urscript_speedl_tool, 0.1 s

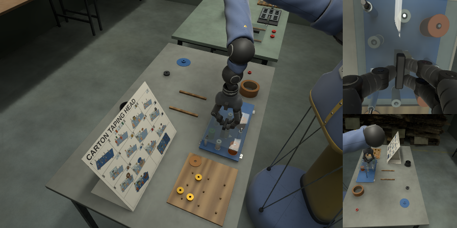R 247 805 712, 7 100 -3, 91 -7 -40, 8, tips 0 -16 175, 15 15 178, -15 15 177. Base. Camera 903, 0 73 69, 100 0 0

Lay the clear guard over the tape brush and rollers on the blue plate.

speedl(in_tool([-0.001, -0.001, 0.005, 0.00, 0.00, -0.04]), a=5)
rq_move(255)
set_thumb([0.000, -0.025, 0.014])
set_index([0.000, 0.011, 0.004])
set_middle([0.000, 0.014, 0.002])
set_base([0.000, 0.000, 0.00])
